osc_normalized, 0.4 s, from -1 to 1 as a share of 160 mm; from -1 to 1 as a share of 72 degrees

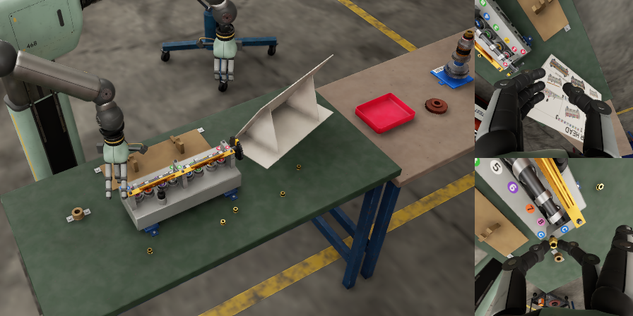R 569 -57 174, 6 -5 -100, 70 -71 7, 8, tips 0 -14 144, 23 96 135, 0 12 146, -23 99 132. L 559 414 318, 1 -1 -100, -60 80 -1, 28, tips 0 24 145, 23 -22 146, 0 -22 146, -23 -23 147. Base. Camera 1643 -614 1438, -49 49 -72, 71 71 0

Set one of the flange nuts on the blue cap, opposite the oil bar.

[-0.002, -0.004, -0.062, 0.000, 0.000, 0.000, 1.00, 0.000, 0.000, 0.000, 0.000, 0.000, 0.000, 0.000, 0.000, 0.000, 0.000, 0.000, 0.000, 0.000, 0.000, 0.000, 0.000, 0.000, 0.000, 0.54, 0.000, 0.000, 0.000, 0.000, 0.000, 0.000, 0.000, 0.000, 0.000, 0.000, 0.000, 0.000, 0.000, 0.000, 0.000]
